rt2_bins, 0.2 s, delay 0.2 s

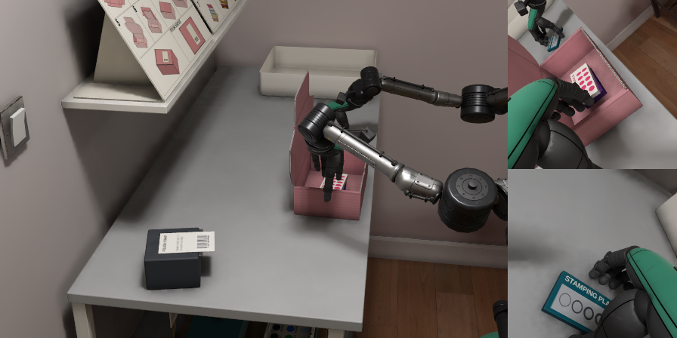R 636 -353 815, 3 0 -100, 83 -56 3, 73, tips 15 3 124, 21 91 125, 4 91 125, -12 91 122, -28 93 108. L 600 128 916, -1 0 -100, 11 99 0, 88, tips 15 5 124, 21 -98 125, 4 -98 125, -12 -99 122, -27 -95 107. Base. Camera 498 1596 1706, 17 -88 -45, -98 -18 -2

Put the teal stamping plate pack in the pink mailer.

0 128 128 128 128 128 128 82 129 133 128 129 127 128 127 128 129 128 128 128 128 128 128 128 128 128 128 128 128 20 128 128 128 128 128 128 128 128 128 128 128 128 128 128 128 128 128 128
